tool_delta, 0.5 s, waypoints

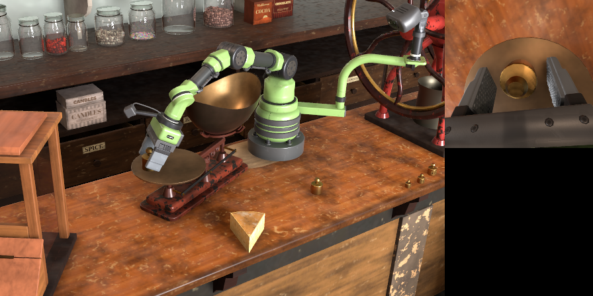R -167 738 1393, -44 89 -14, -32 -1 95, 66. Camera 890, 1 45 89, 100 -2 0

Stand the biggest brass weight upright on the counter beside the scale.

R499500504500500500460
